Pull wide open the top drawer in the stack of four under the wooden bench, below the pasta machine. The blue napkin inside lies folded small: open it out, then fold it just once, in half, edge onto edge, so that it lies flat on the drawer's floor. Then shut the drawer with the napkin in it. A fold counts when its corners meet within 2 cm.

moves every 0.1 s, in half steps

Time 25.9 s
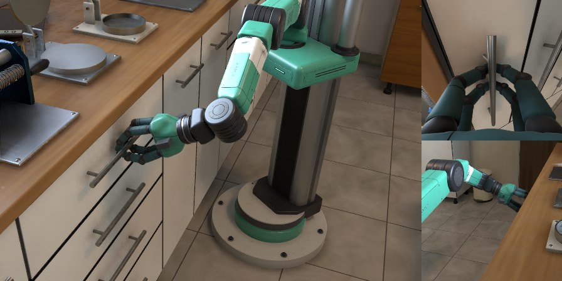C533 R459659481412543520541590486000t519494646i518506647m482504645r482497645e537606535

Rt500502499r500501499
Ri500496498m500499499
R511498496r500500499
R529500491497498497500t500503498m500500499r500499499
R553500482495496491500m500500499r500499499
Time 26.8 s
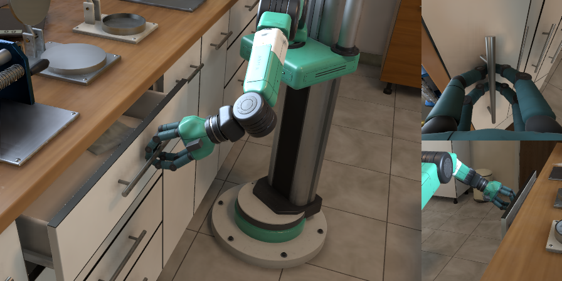C533 R479660474416553513551584481000t519495645i518505645m482504644r482497644e546599535

R614498458486492480500r500537471
R615496460486492480500r500537472
R613496458486494480500m500461470
R613498458486492480500i500460469m500460470r500538471
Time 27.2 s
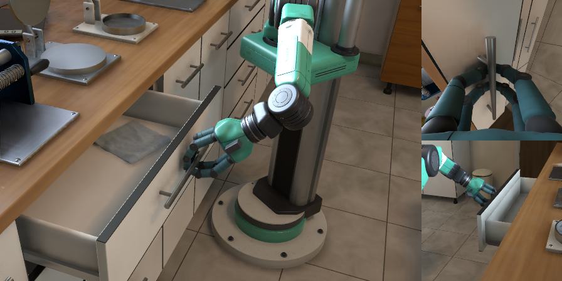C533 R500660466424565504562575476000t519496645i518505645m482505645r482496644e555594534

R613498458486492480500m500460469
R615496460486492480500t500526482i500463472m500463472r500536473
R615498460486492482500t500520487i500470480m500470480r500528481
R613496460486492482500t500513492i500479488m500479487r500520488
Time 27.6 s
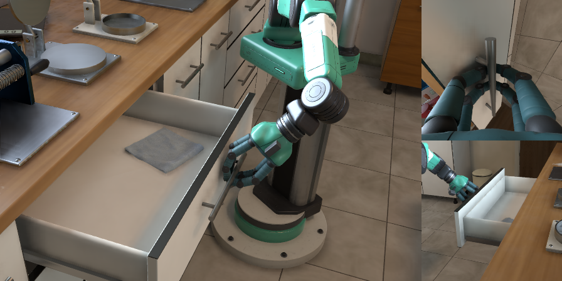C533 R522661459432573494572564474000t519495645i518505646m482505646r482496645e565592534

R609496460486492482500t500506496i500489494m500489494r500510495
R601496463486494482500t500500499i500499499m500499499r500499500
R588496468487494484500t500506497i500491495m500491495r500508496
R572496474490494487500t500518490i500474484m500475484r500526484
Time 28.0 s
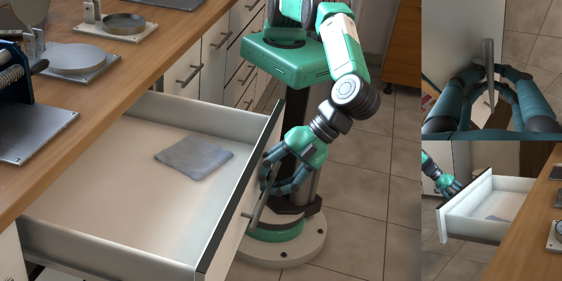C533 R540661452441580487579554472000t519494645i518506645m482505645r482492646e572593534

R552496480492494490500t500528481i500461470m500462470r500541469
R534496487493496492500t500528481i500460469m500462469r500542467
hold
Rm500464470r500542468
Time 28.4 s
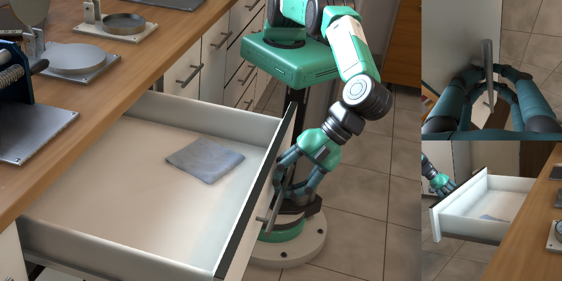C533 R546661450443581485581551471000t519496644i518505645m482502644r482493646e575595533

Rt499527482i500459469m500463470
hold
Rt500521487i500467479m500470479r500534478
R504492499t500508496i500488494m500488494r500513494
Rt501499500i500501500m500501500r500499500
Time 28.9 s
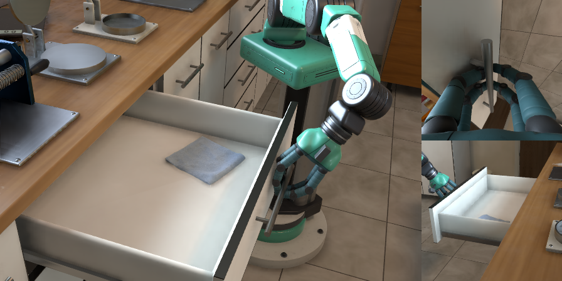C533 R546661450444581485581551471000t519496645i518506646m482503645r482492647e575595533

R504490499t500497500i500503500m500503500r500498500
R502490499t500495499i500504499m500505499r500496499
R503490501t500487501i500509500m500513500r500491499
R501492502500498500500t500485501i500509501m500514500r500492498
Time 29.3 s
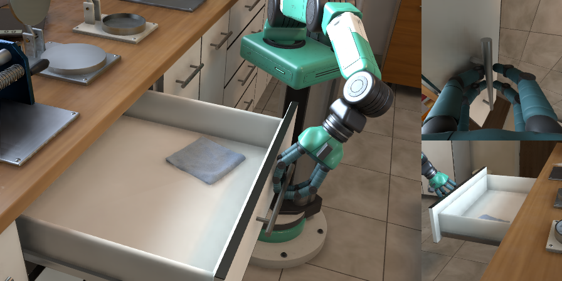C533 R547660450444581483582550471004t519491645i518511645m482509645r482484647e576593534

Rt499485501r500494498
R496500501t499489501m500504501
Rt499492500i500502500r500501500
Rt500501500i500497499m500496499r500503500
